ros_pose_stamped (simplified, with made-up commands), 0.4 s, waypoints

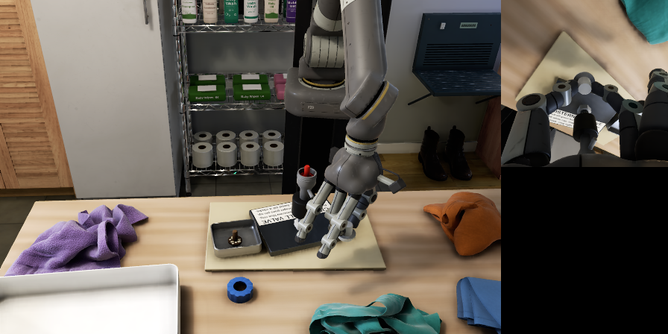R 639 54 102, 4 -2 -100, 74 -67 4, 17, tips 0 -21 175, 30 109 170, 0 19 177, -30 107 170. Camera 1445 -56 749, -83 -10 -54, -12 99 1
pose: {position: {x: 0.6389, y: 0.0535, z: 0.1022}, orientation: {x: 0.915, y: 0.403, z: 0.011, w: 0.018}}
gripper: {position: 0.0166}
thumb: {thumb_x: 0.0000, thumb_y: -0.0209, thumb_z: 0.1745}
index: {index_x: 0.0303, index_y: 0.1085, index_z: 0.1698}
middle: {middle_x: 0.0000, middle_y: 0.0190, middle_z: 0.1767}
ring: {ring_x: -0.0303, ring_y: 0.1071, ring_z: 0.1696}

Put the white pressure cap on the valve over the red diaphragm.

pose: {position: {x: 0.6234, y: 0.0342, z: 0.1898}, orientation: {x: 0.808, y: 0.588, z: 0.011, w: 0.016}}
gripper: {position: 0.0020}
thumb: {thumb_x: 0.0000, thumb_y: 0.0058, thumb_z: 0.1616}
index: {index_x: 0.0303, index_y: 0.1050, index_z: 0.1721}
middle: {middle_x: 0.0000, middle_y: -0.0216, middle_z: 0.1540}
ring: {ring_x: -0.0303, ring_y: 0.0954, ring_z: 0.1760}
